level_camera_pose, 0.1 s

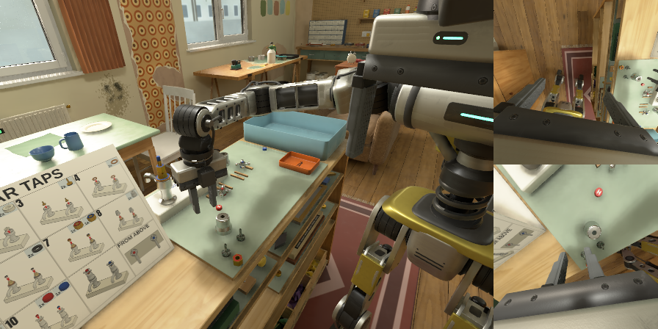R -114 381 478, -1 100 0, 83 0 55, 32. L 152 123 202, 0 100 0, -63 0 78, 110. Base. Camera 513, -2 50 87, 100 4 0
R472595369499600500583500555032 L538531300500600500437500578110 B500500500

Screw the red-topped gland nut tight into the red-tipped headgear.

R480603361500600500563500578032
